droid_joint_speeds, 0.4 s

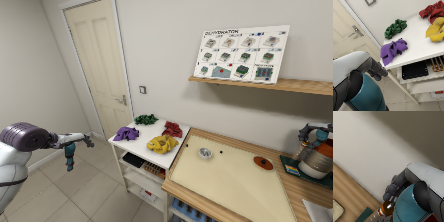R joints 62 54 -25 64 59 -69 -6, 810 -657 222, 3 0 -100, 100 -3 3, 32, tips 21 32 153, 33 84 154, 9 84 155. L joints -9 46 43 131 53 -91 15, 418 551 212, 0 0 -100, -98 -18 0, 119, tips 21 14 152, 30 -130 154, 6 -130 154. Torso joints 555. Base. Camera 134 23 684, 86 22 -47, 25 -97 0

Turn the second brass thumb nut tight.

[0.19, -0.10, 0.04, -0.41, 0.46, -0.20, -1.08, 0.79, -0.001, 0.011, 0.000, 0.000, -0.010, 0.000, 0.000, -0.013, 0.000, 0.00, 0.00, 0.00, 0.00, 0.00, 0.00, 0.00, 0.00, 0.000, 0.000, 0.000, 0.000, 0.000, 0.000, 0.000, 0.000, 0.000, 0.000, 0.000, 0.000, 0.000]
